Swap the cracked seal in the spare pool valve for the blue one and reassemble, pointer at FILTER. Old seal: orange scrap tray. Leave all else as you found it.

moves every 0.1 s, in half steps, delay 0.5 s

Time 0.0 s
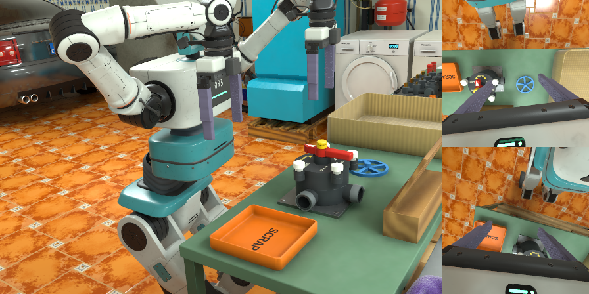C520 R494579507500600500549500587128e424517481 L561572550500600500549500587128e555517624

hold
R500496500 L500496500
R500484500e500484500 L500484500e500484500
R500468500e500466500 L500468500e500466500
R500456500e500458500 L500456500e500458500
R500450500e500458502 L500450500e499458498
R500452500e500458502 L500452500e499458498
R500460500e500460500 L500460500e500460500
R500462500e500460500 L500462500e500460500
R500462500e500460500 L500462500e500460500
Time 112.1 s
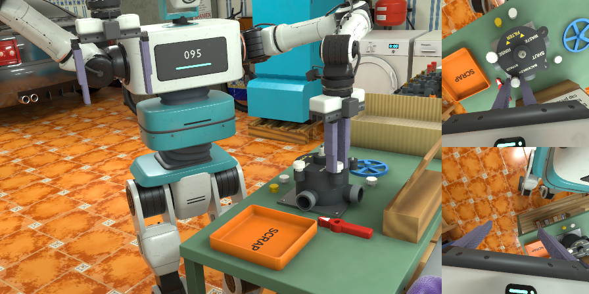C520 R437554501500600500592500539128e365492523 L556602489500600500568500574025e584527559

L500496500500396500500
L500502500500402502500e496488499
L500502500500440500500
L500500500500480500500
hold
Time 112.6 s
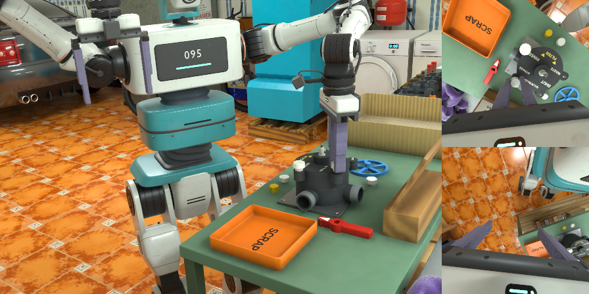C520 R437554501500600500592500539128e365491523 L557601489500600500474500597025e583523559

L500500500
L500498502500504500500
L495484503500522500500
L484472506500546500500
L458472520500572500500
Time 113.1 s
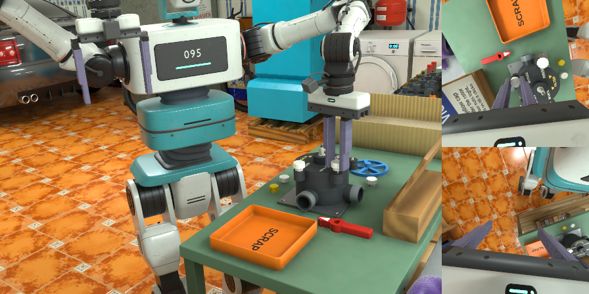C520 R436554501500600500592500539128e365491523 L556601489500600500433500574025e582521559

L433478537500590498500e499488506
L416484545500600498500e494486500
L408492547502604500500e491492494
L408506547502608500500e489502485
L412520546502610500500e489510479
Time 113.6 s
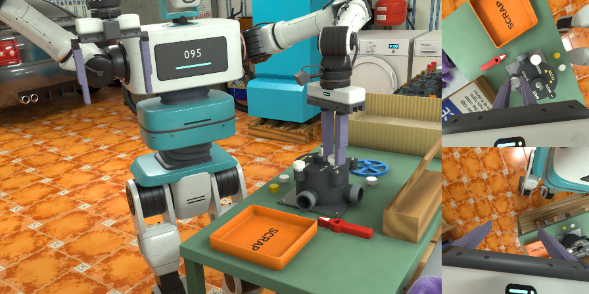C520 R437554501500600500592500539128e365491523 L554597490500600500454500589025e582521559

L424540540502610500500e488524472
L436560531501608502500e489534470
L453582523501608502500e491544471
L469594517500606500500e492550473
L481590510500604500500e493552478
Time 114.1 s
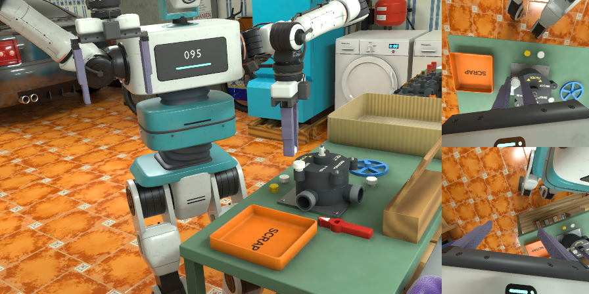C520 R437554501500600500592500539128e365491523 L528596504501600500558500581025e580519557

L491578504500598500500e496546484
L496556501498580500500e498532491
L500534502498560500500e499518496
L500516500500534500500
L500506500500510500517
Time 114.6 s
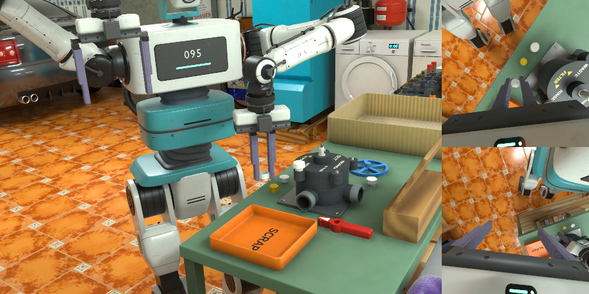C520 R436554501500600500592500539128e365492523 L516618510500600500600500492025e577531549

hold
hold
hold
hold
hold
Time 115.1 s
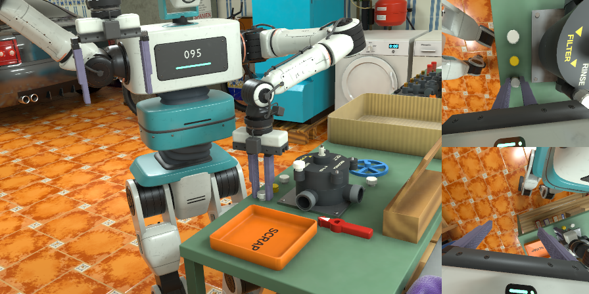C520 R437554501500600500592500539128e365491523 L515627510500600500585500447025e576536547

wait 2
L500478498500526500500
L500454498500554500500
L502438499500578500500
L504430499500596500500e507468514
L509428496500604500500e503466513
